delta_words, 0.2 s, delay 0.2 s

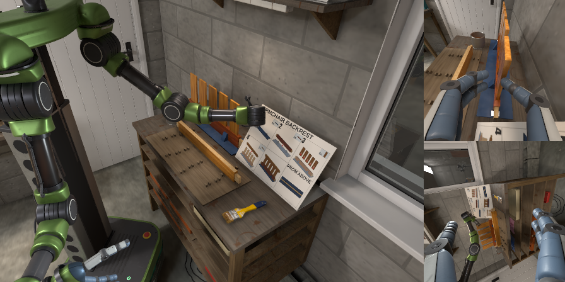R -245 684 398, 75 35 56, -32 93 -16, 126, tips 0 -75 146, 12 74 147, -12 74 147. L 129 682 1166, -49 50 72, 83 1 56, 21, tips 0 20 146, 12 -18 147, -12 -18 147. Base. Camera 901, 0 59 81, 100 0 0

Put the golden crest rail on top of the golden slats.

R left 1 tipaway 0t500500500i500500500m500500500 L left 85 down 24 near 24 tipnear 14 tipright 9 open 12t500504499i500494500m500494500 B500500500
